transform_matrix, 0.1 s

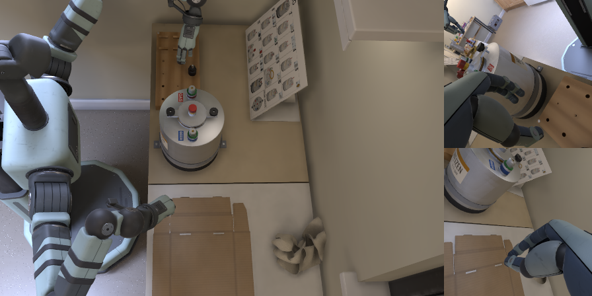R 360 -264 1048, 0 0 -100, 83 56 0, 0, tips 13 37 104, 14 46 105, 5 37 57, -8 35 50. L 488 299 988, -1 -1 -100, 34 94 -1, 48, tips 13 -9 104, 20 -69 106, 5 -69 105, -8 -34 55. Base. Camera 372 -599 2264, 14 38 -91, 99 -14 9
right matrix: -0.564 0.826 0.002 0.360 0.826 0.564 -0.001 -0.264 -0.002 0.001 -1.000 1.048; gripper: 0.000; thumb: 0.013 0.037 0.104; index: 0.014 0.046 0.105; middle: 0.005 0.037 0.057; ring: -0.008 0.035 0.050
left matrix: -0.939 0.343 -0.007 0.488 0.343 0.939 -0.006 0.299 0.004 -0.008 -1.000 0.988; gripper: 0.048; thumb: 0.013 -0.009 0.104; index: 0.020 -0.069 0.106; middle: 0.005 -0.069 0.105; ring: -0.008 -0.034 0.055
base: 0.000 0.000 0.000

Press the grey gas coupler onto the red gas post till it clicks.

right matrix: -0.564 0.826 0.002 0.360 0.826 0.564 -0.002 -0.264 -0.003 0.001 -1.000 1.048; thumb: 0.013 0.039 0.103; index: 0.014 0.044 0.104
left matrix: -0.966 0.258 -0.006 0.489 0.258 0.966 -0.001 0.334 0.006 -0.003 -1.000 0.950; index: 0.020 -0.070 0.106
